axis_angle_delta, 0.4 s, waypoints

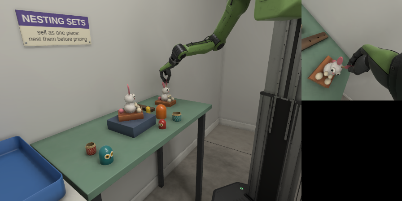R 339 -487 154, -21 -21 -95, 60 -80 5, 0, tips 15 41 124, 24 55 125, 7 55 125, -10 42 56. Base. Camera 798 558 376, -30 -91 -29, -94 32 -5

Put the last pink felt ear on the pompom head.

position: 0.2 0.1 -0.8; rotation: 0.85 0.20 -0.48 1.1; thumb: 0.2 1.5 -0.6; index: -0.2 -0.8 -0.3; middle: -0.1 -0.8 -0.4; ring: 0.0 0.0 0.0
base: 0.0 0.0 0.0
